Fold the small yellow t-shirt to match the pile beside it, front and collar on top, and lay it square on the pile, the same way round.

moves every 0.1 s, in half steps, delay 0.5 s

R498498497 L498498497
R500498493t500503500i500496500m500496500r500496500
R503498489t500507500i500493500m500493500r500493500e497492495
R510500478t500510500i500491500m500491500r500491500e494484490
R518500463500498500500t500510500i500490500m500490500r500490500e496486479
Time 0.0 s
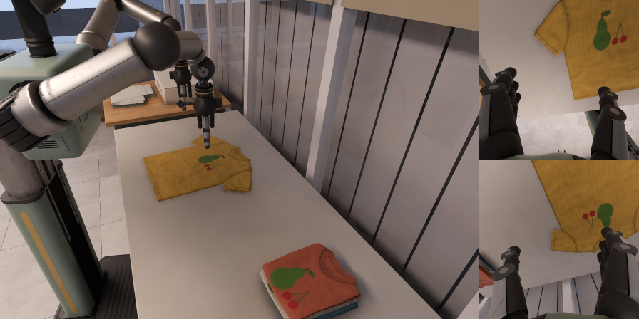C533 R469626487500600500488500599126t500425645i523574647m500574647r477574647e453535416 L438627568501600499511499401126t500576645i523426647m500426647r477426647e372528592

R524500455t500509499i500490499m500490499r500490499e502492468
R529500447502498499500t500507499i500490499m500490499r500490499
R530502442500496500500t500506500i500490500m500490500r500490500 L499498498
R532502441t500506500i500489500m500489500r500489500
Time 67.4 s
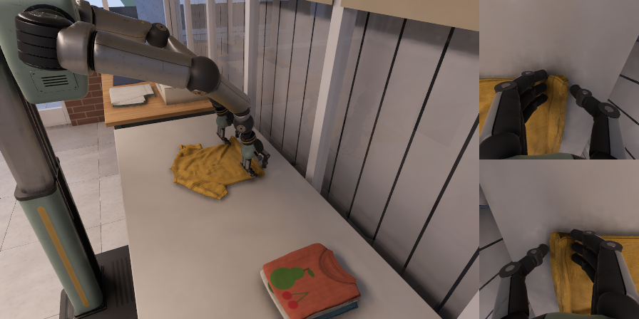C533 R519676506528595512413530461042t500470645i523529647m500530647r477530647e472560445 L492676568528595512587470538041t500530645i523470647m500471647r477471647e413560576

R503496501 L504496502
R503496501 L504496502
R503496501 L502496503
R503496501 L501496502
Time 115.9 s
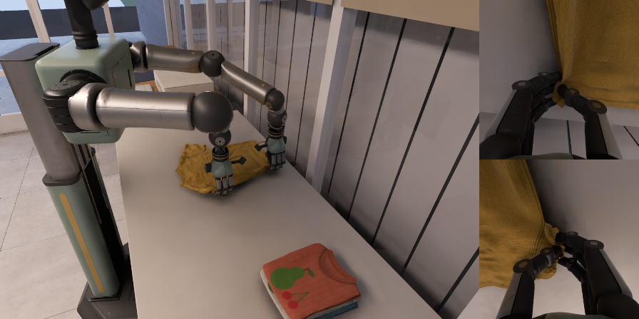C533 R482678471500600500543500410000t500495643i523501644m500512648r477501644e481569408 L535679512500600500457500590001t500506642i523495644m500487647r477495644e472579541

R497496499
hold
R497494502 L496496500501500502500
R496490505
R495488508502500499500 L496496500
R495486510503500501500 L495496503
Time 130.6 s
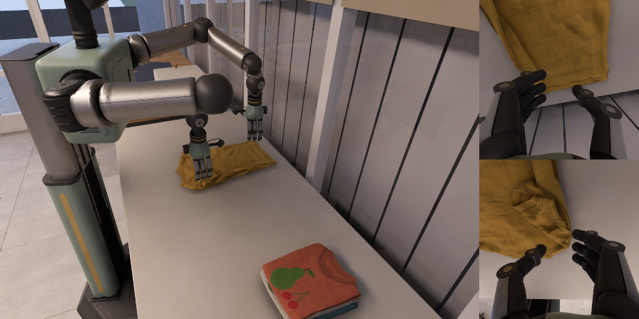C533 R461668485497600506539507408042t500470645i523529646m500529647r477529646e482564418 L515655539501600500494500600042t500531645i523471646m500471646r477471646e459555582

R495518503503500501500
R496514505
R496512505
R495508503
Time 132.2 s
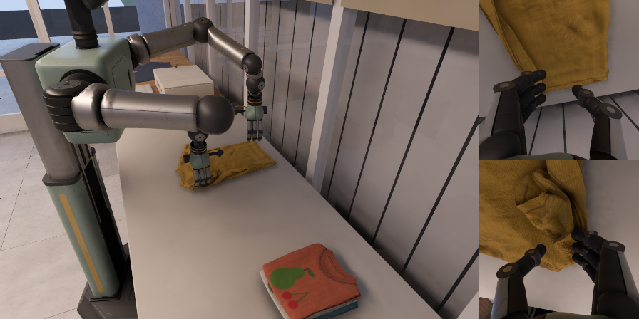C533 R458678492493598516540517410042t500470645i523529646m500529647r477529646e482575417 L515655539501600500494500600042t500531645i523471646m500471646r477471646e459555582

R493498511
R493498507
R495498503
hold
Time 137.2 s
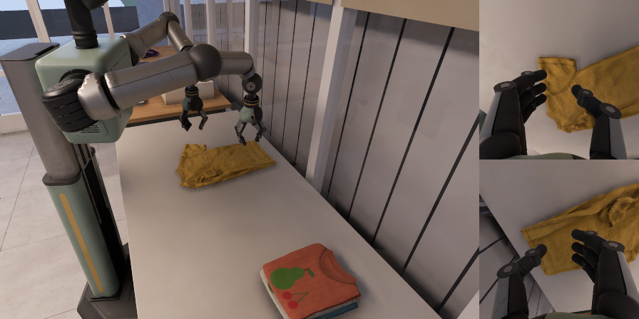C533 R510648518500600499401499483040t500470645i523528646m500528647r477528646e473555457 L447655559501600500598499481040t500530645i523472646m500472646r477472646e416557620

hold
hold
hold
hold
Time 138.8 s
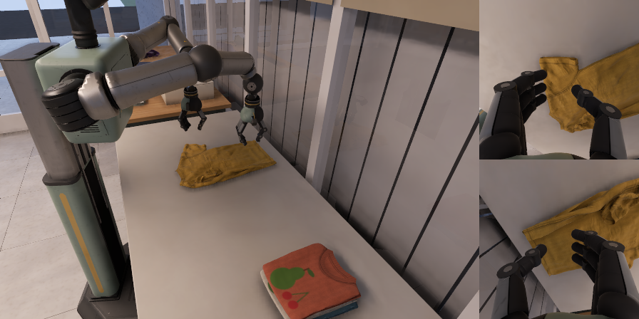C533 R511648518500600500401500485040t500470645i523528646m500528647r477528646e474555456 L447655559500600500598500480040t500530645i523472646m500472646r477472646e416559620

R503498477500504500500 L511498487502504499500 B500500510
R505498474500504500500 L512498485502506499500 B500500512
R506498471500506500500 L514498484500506500500 B500500513
R505498469500506500500 L514498484500506500500 B500500514
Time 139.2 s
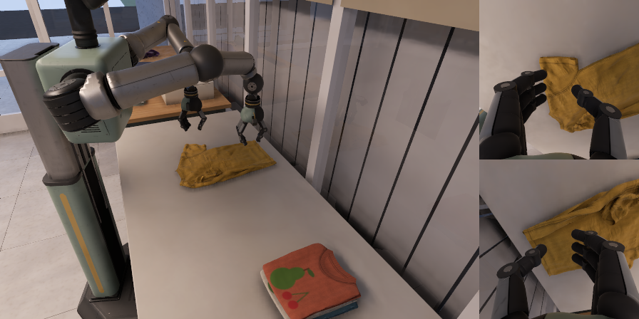C533 R511648518500600500401500485040t500470645i523528646m500528647r477528646e475555455 L447655559500600500598500480040t500530645i523472646m500472646r477472646e416559620

R505498466500506500500 L515498482500506500500 B500500516
R505498466500506500500 L516498481500506500500 B500500517
R506498464500508500500 L518498480500506500500 B500500518
R508500460500508500500 L520498479500508500500 B500500518
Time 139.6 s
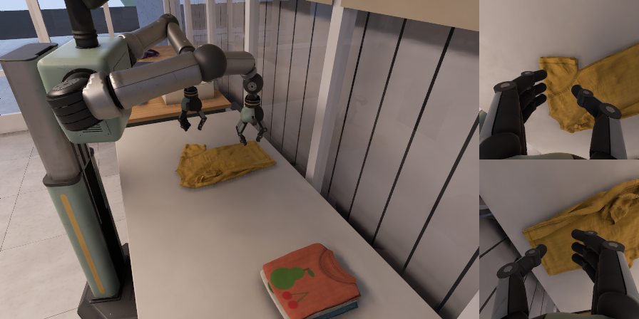C533 R511648518500600500401500485040t500470645i523528646m500528647r477528646e478554454 L447655558500600500598500480040t500530645i523472646m500472646r477472646e416557619

R508500460500508500500 L519498477500508500500 B500500519
R507498458500508500500 L520498476500508500500 B500500520
R508498455500508500500 L521498478499508498500 B500500521
R510498454500508500500 L522498475499510498500 B500500522
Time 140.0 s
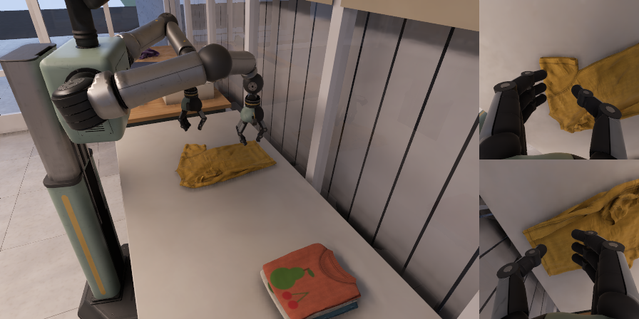C533 R511648518500600500401500485040t500470645i523528646m500528647r477528646e482554453 L447655559500600500598500480040t500530645i523472646m500472646r477472646e415556618

R508498455500510500500 L522498475500510500500 B500500523
R508498453500510500500 L524500474500508500500 B500500523
R510498452500510500500 L525500473502508499500 B500500523
R512498450500510500500 L525498473502510499500 B500500524
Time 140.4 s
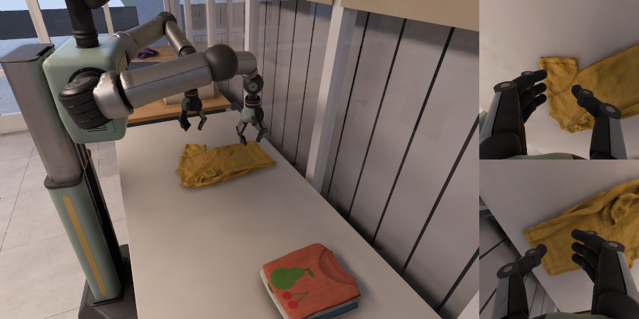C533 R511648518500600500401500485040t500470645i523528646m500528647r477528646e486553451 L447655558500600500598500480040t500530645i523472646m500472646r477472646e413555617

R511498449500510500500 L525496473500510500500 B500500525
R509500450500510500500e507494461 L524498474500510500500 B500500525
R509500450500510500500e507494461 L523498472500510500500 B500500524
R511498449500510500500 L525498473500510500500 B500500524
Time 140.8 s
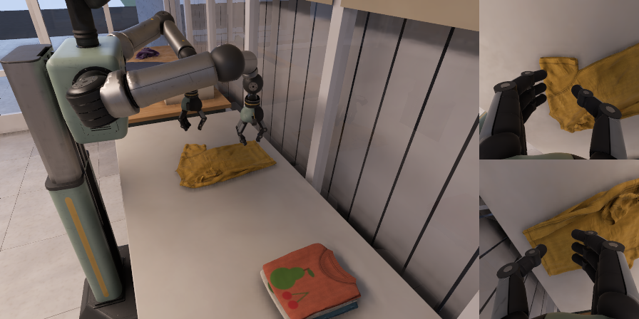C533 R511648518500600500401500486040t500470645i523528646m500528647r477528646e490553450 L447655558500600500598500480040t500530645i523472646m500472646r477472646e412554615

R511496449500510500500 L527498472499510498500 B500500525
R511498449500510500500 L527498472499510498500 B500500525
R510498452500508500500 L524498474500510500500 B500500524
R510498452500508500500 L524500474500510500500e535494474 B500500524
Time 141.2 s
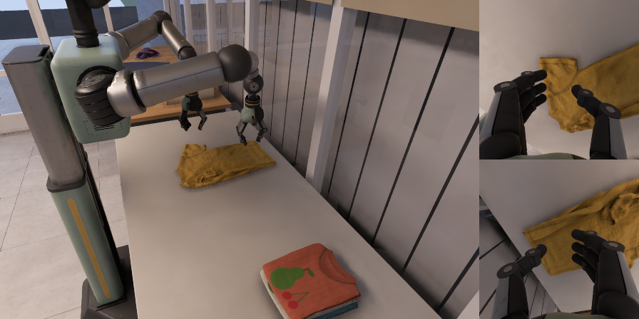C533 R511648518500600500401500486040t500470645i523528646m500528647r477528646e495552449 L447655558500600500598500480040t500530645i523472646m500472646r477472646e409554614

R508498453500510500500 L524500474500510500500 B500500524
R508500453500510500500 L524498474502508499500 B500500523
R510500454500510500500 L524498474500508500500 B500500523
R510498454498510501500 L523498476500510500500 B500500522
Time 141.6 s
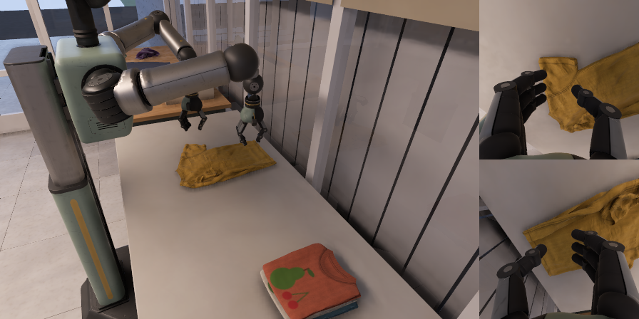C533 R511648517500600500401500485040t500470645i523528646m500528647r477528646e499552448 L447655558500600500598500479040t500530645i523472646m500472646r477472646e406553612

R509498457498508501500 L521498478499510498500 B500500522
R508498460499508498500 L521498478499508498500 B500500521
R507498458499508498500 L520498479500508500500 B500500521
R507498461500508500500 L518498480500508500500 B500500519
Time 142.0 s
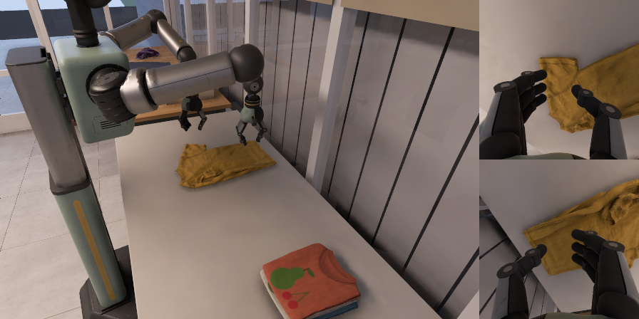C533 R511648517500600500401500485040t500470645i523528646m500528647r477528646e503553448 L447655558500600500598500480040t500530645i523472646m500472646r477472646e404552609

R508498463500508500500 L518498480500506500500 B500500518
R507498465500506500500e500496474 L518500480502506499500 B500500518
R505498466500506500500 L517500482502508499500 B500500517
R505498469500506500500 L516498483499506498500 B500500516
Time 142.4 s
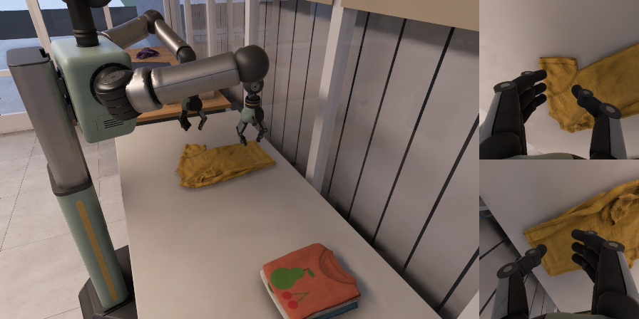C533 R511648518500600500401500485040t500470645i523528646m500528647r477528646e505553448 L447655558500600500598500479040t500530645i523472646m500472646r477472646e401552608

R506500471500506500500 L514498484499504498500 B500500514
R506498475500506500500 L511498487500506500500 B500500513
R504498476500504500500 L511498487500506500500 B500500512
R501498478500504500500 L510498489500504500500 B500500511
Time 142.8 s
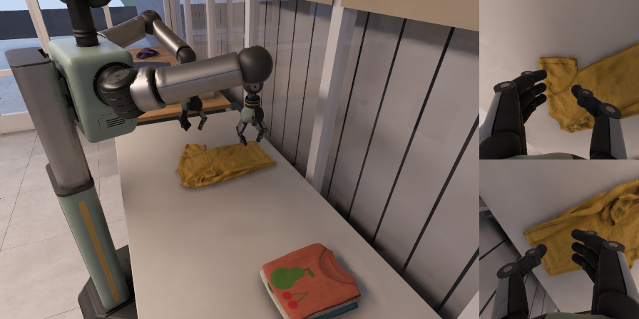C533 R511648517500600500401500485040t500470645i523528646m500528647r477528646e508552448 L447655558500600501598500480040t500530645i523472646m500472646r477472646e400552605

R500498481500504500500 L508500490500504500500 B500500509
R502498485500504500500 L505500492 B500500508
R502498487 L505498492500502500500 B500500507
R501498490499502498500 L503498493500502500500 B500500506
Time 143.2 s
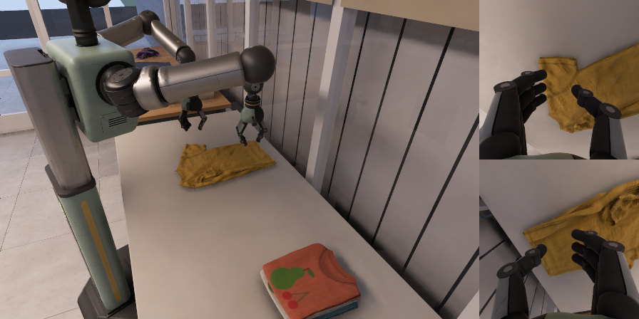C533 R511648517500600500401500485040t500470645i523528646m500528647r477528646e509553447 L447655558500600500598500480040t500530645i523472646m500472646r477472646e398553604

R500498493 L502498496 B500500504
R499498494 B500500502
hold
hold
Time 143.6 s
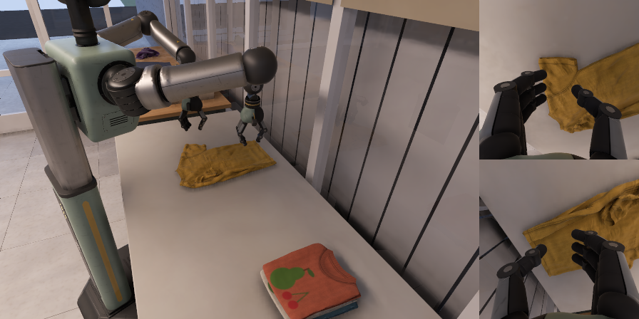C533 R511648517500600500401500485040t500470645i523528646m500528647r477528646e510554447 L447655558500600500598500480040t500530645i523472646m500472646r477472646e397553603

L497500499
hold
hold
R498498504500502500500 L497500499500502500500
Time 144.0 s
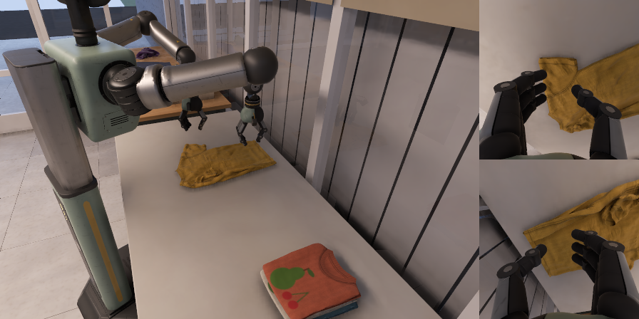C533 R511648517500600500401500485040t500470645i523528646m500528647r477528646e510554448 L447655558500600500598500480040t500530645i523472646m500472646r477472646e396553603

R496498509500506500500e498490515 L496502500500504500500
R496500517500512500500e496482524 L496506500500508500500
R496500524500518500500e497490530 L493508500500514500500
R494502532500524500500e499502536 L493512500500518500500
R495504538500528500500e499508540 L493514500500520500500
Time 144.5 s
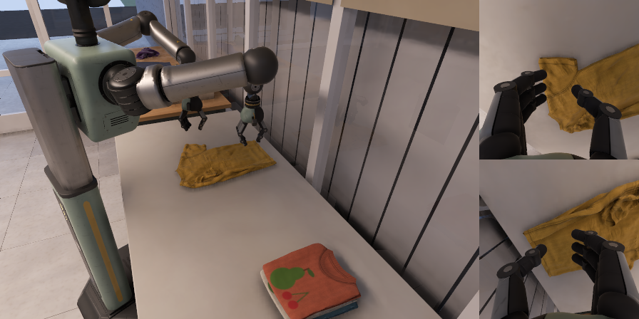C533 R511648517500600500401500486040t500470645i523528646m500528647r477528646e510554448 L447655558500600500598500480040t500530645i523472646m500472646r477472646e397553603

R496508543500532500500e498510543 L493514500500522500500
R496510543501532502500 L493514500500524500500
R496514543501532502500 L492516498500524500500
R496516543502532499500 L492516498500524500500
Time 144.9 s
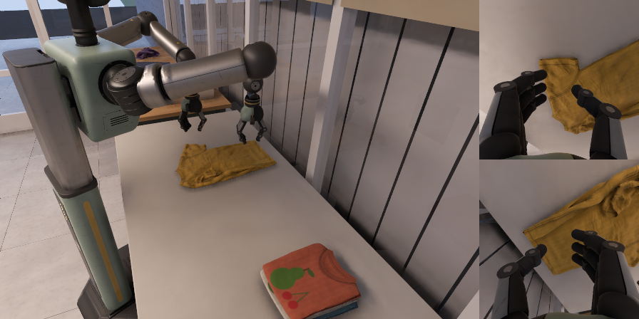C533 R511648522500600500400500499040t500470645i523528646m500528647r477528646e510552453 L446657558499600500595501470040t500530645i523472646m500472646r477472646e397553603

R497516544502532499500 L492516498500524500500
R498516543500532500500 L493516500502524499500
R497520544501534502500 L493516500502524499500
R496520543503534501500 L492516498500524500500
